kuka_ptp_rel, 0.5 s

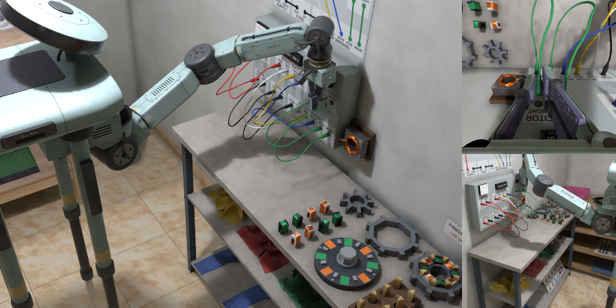R joints -13 114 77 59 -99 -108 -51, 808 -203 284, 12 0 -99, -1 100 0, 10. Torso joints 610. Base. Camera -186 -1264 1223, 42 66 -62, 85 -53 1

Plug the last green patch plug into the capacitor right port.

PTP_REL {A1 -3.29, A2 0.69, A3 0.11, A4 6.80, A5 3.86, A6 6.50, A7 -2.34}
GRIP(0.2)
SET_torso({t1 -1.0})
